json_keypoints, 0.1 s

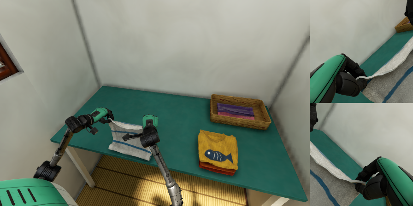R 680 -112 1026, 45 16 -88, 82 31 48, 0, tips 15 39 123, 22 54 126, 4 54 125, -13 48 122, -28 51 109. L 673 114 1020, 47 -13 -87, -84 23 -49, 0, tips 15 -40 123, 21 -54 125, 4 -53 125, -12 -48 122, -28 -50 110. Base. Camera 146 -350 1651, 74 26 -62, 31 -95 -4
{"right": {"points": [625.9, -131.7, 1130.8, 672.0, -115.1, 1020.8, 688.4, -108.9, 1030.4], "thumb": [15.4, 39.2, 123.5], "index": [21.8, 53.6, 125.7], "middle": [4.5, 54.3, 124.7], "ring": [-12.8, 48.4, 121.9], "little": [-28.0, 50.9, 109.4]}, "left": {"points": [616.3, 129.4, 1124.6, 664.6, 116.6, 1015.1, 681.5, 112.0, 1024.9], "thumb": [15.0, -40.1, 123.4], "index": [20.5, -54.2, 125.4], "middle": [3.5, -52.7, 124.6], "ring": [-12.5, -48.2, 121.9], "little": [-28.0, -50.0, 109.5]}, "base": [0.0, 0.0, 0.000]}

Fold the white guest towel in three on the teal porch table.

{"right": {"points": [618.1, -132.5, 1137.7, 664.8, -115.6, 1028.0, 681.1, -109.4, 1037.8], "thumb": [17.3, 54.1, 117.6], "index": [20.6, 44.3, 122.2], "middle": [4.7, 49.7, 122.6]}, "left": {"points": [608.8, 129.2, 1131.2, 657.9, 116.4, 1022.0, 674.7, 111.9, 1032.0], "thumb": [16.5, -53.9, 118.3], "index": [20.7, -44.6, 122.3], "middle": [3.9, -49.4, 123.2], "ring": [-12.5, -48.9, 121.9], "little": [-27.8, -50.9, 109.5]}}
